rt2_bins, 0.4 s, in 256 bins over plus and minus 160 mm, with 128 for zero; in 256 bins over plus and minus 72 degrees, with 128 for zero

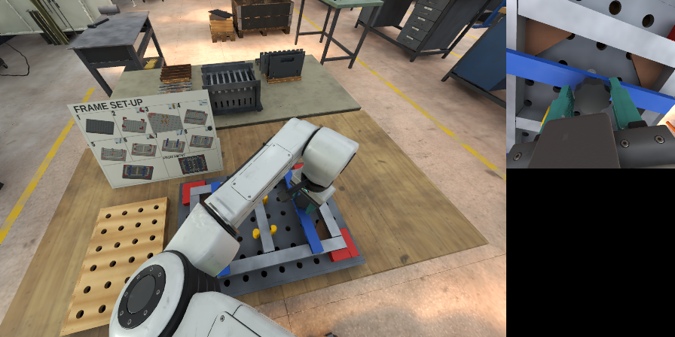R 684 -4 75, 0 0 -100, -88 -48 0, 50. Base. Head -12 55. Camera 513 180 542, 56 -12 -82, -21 -98 0

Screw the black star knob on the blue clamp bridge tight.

0 128 128 128 128 128 214 120 128 128 128 128 128
